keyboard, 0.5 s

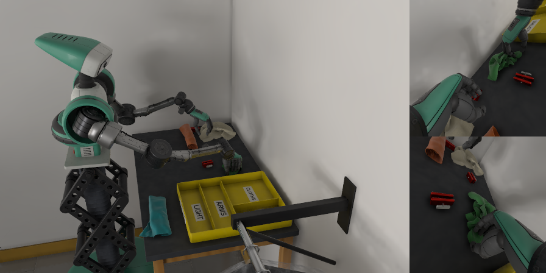R 93 1047 1616, 1 100 2, 36 -2 93, 22, tips 15 28 125, 21 65 126, 4 65 125, -13 66 122, -28 68 109. L -31 947 1837, 6 100 0, -99 6 11, 26, tips 15 -26 124, 21 -67 125, 4 -68 125, -13 -68 122, -27 -70 109. Base. Camera 1069, -1 47 88, 100 3 0

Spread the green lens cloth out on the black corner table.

R> f4 middle 0 1 0
